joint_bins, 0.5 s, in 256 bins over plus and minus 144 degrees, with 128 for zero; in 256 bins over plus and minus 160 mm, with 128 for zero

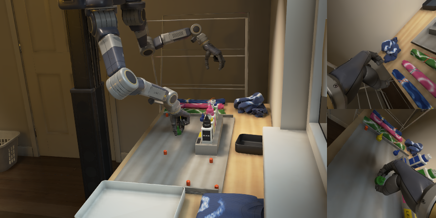R joints 51 46 -126 87 54 -27 -21, 334 -26 25, 0 0 -100, 27 96 0, 26, tips 15 24 125, 24 65 126, 6 66 126, -10 40 66, -22 39 59. L joints 87 50 -69 84 67 -70 -32, 463 459 227, 0 0 -100, -97 26 0, 60, tips 15 -9 125, 24 -84 125, 7 -84 125, -10 -40 66, -22 -39 60. Torso joints 735. Base. Camera 652 -1601 674, -22 92 -32, 97 22 -5

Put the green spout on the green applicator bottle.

127 131 129 131 130 126 128 25 129 141 125 127 123 126 127 122 126 128 128 124 129 128 125 128 128 128 128 128 128 128 159 128 128 128 128 128 128 128 128 128 128 128 128 128 128 128 128 128 128 128
